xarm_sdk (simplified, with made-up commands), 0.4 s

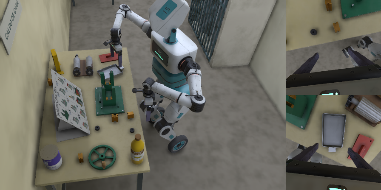R 341 -296 908, 0 0 -100, 0 -100 0, 128. L 380 250 895, 0 0 -100, -40 -92 0, 128. Base. Camera 991 1172 2251, -36 -58 -73, -87 49 4
right.set_servo_cartesian([340.7, -296.5, 908.2, -179.8, -0.1, -0.1])
right.set_gripper_position(850)
left.set_servo_cartesian([380.3, 250.0, 895.5, 179.8, 0.1, -23.7])
left.set_gripper_position(850)
base.move(0.0, 0.0, 0.0)

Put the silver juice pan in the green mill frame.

right.set_servo_cartesian([345.7, -292.1, 876.9, -179.9, 0.2, 4.7])
left.set_servo_cartesian([380.3, 249.9, 895.2, 179.8, 0.1, -23.7])
